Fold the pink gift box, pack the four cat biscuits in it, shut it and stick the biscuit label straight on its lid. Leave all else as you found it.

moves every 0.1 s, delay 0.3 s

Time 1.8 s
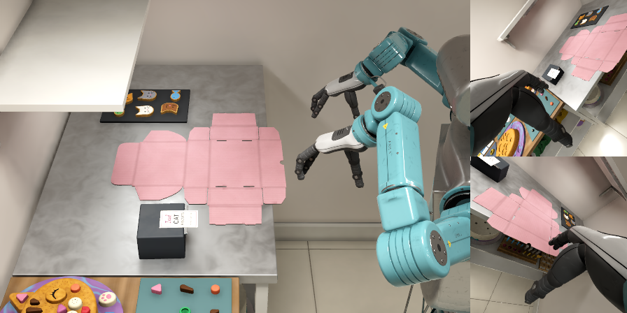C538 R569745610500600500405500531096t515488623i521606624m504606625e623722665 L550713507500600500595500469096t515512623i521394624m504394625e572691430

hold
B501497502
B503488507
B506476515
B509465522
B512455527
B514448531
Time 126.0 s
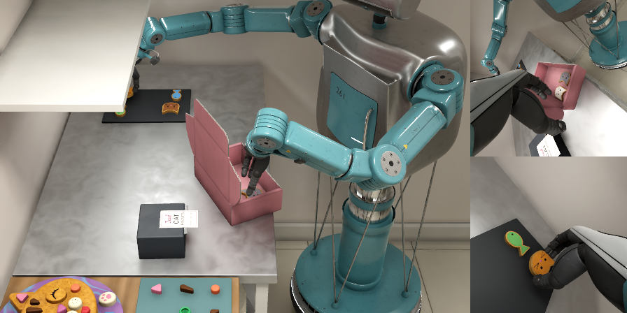C538 R412775694499600505401500486049t515513624i521577625m504577625e501729728 L509746543474596487501487401062t515491624i521415625m504415626e580727531

R533496449501482500500
R534500448501482500500
R536501448500480500500
R539499451500479500500e498501497
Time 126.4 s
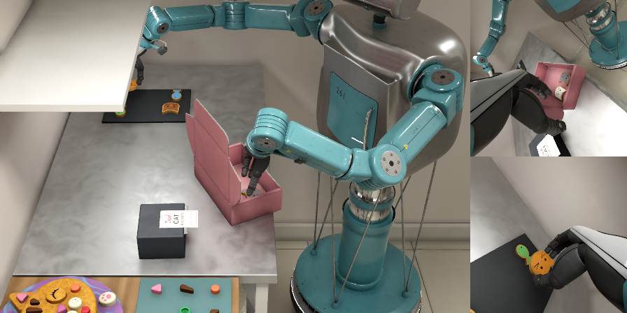C538 R421763680497600505405498470049t515513624i521577625m504577625e501727730 L509746543474596487501487401062t515491624i521415625m504415626e580727531

R544496456500477500500
R547494461501474500500
R551493465501473500500
R553491468500472501500
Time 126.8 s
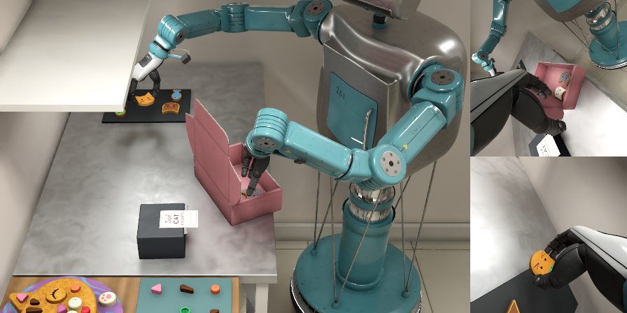C538 R440763657494600505421498439049t515513624i521577625m504577625e501728729 L509746543474596487501487401062t515491624i521415625m504415626e580727531

R553491470500471501500t502511499
R553491469500471500500
R550492463501472500500
R544494458501473500500
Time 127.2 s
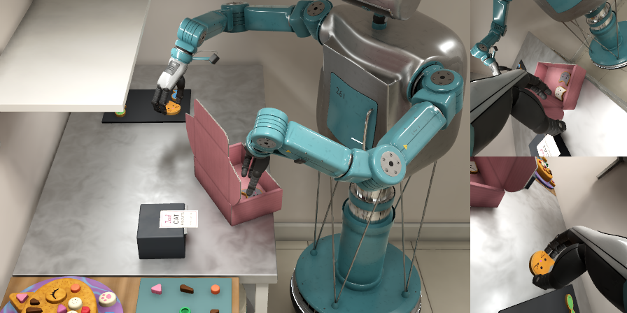C538 R459760644491599503447498415049t515513624i521577625m504577625e501729729 L509746543474596487501487401062t515491624i521415625m504415626e580727531

R536497451500475500500e484506459
R530499446500477500500
R525500444501479500500
R523502443501480500500
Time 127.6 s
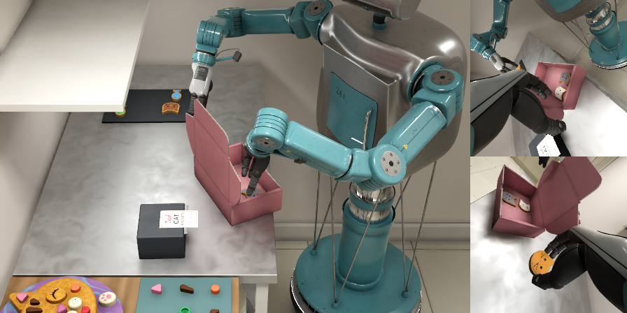C538 R480757628489599501486499401049t516513624i521577625m504576625e496731716 L509746543474596487501487401062t515491624i521415625m504415626e580727531

R520505442500480501500
R516512445499482501500
R502528458499488500500t499512498
R488542473500494500500
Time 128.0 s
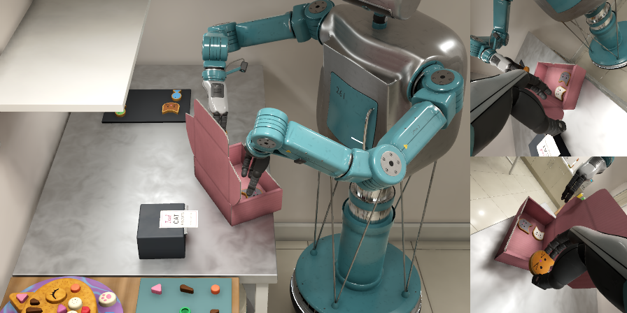C538 R491757604489599499518501402049t516513624i521577625m504576625e492734691 L509746543474596487501487401062t515491624i521415625m504415626e580727531

R487547486
R492543495499500501500
R497532500
R498521501
